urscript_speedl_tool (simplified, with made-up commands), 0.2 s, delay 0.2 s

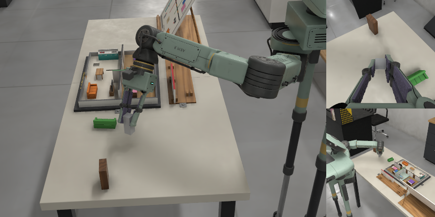R -125 744 1044, -29 82 -49, -86 0 51, 22. Camera 838, -2 56 83, 100 3 0

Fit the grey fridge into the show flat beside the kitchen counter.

speedl(in_tool([-0.080, 0.232, -0.090, -0.71, 0.00, 0.97]), a=5)
rq_move(218)
